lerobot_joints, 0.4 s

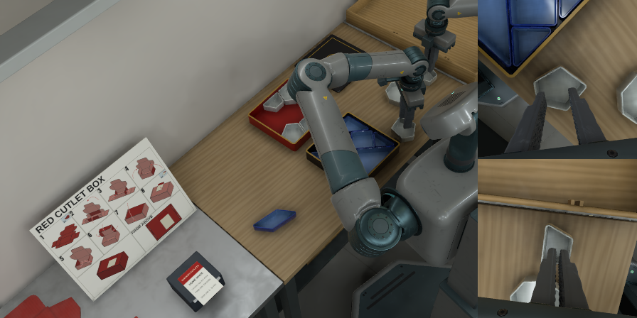R joints 119 68 -122 114 -82 82 125, 514 -427 949, 0 0 -100, -99 -13 0, 5. L joints 109 -13 -102 100 -74 72 -9, 397 -204 950, 0 0 -100, 89 -45 0, 34. Torso joints 664. Base. Camera -387 722 2419, 55 -23 -80, -56 -81 -15
{"right_j1.pos": 119.0, "right_j2.pos": 67.8, "right_j3.pos": -121.7, "right_j4.pos": 113.9, "right_j5.pos": -82.4, "right_j6.pos": 81.7, "right_j7.pos": 125.1, "right_grip.pos": 4, "left_j1.pos": 108.9, "left_j2.pos": -12.6, "left_j3.pos": -101.6, "left_j4.pos": 99.6, "left_j5.pos": -73.8, "left_j6.pos": 72.2, "left_j7.pos": -9.1, "left_grip.pos": 27, "t1.pos": 663.5, "forward.pos": 0.0, "left.pos": 0.0, "turn_left.pos": 0.0}

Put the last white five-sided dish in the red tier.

{"right_j1.pos": 119.0, "right_j2.pos": 67.8, "right_j3.pos": -121.7, "right_j4.pos": 113.9, "right_j5.pos": -82.4, "right_j6.pos": 81.7, "right_j7.pos": 125.1, "right_grip.pos": 6, "left_j1.pos": 105.8, "left_j2.pos": -13.5, "left_j3.pos": -104.8, "left_j4.pos": 99.5, "left_j5.pos": -77.1, "left_j6.pos": 69.9, "left_j7.pos": -8.5, "left_grip.pos": 27, "t1.pos": 663.5, "forward.pos": 0.0, "left.pos": 0.0, "turn_left.pos": 0.0}
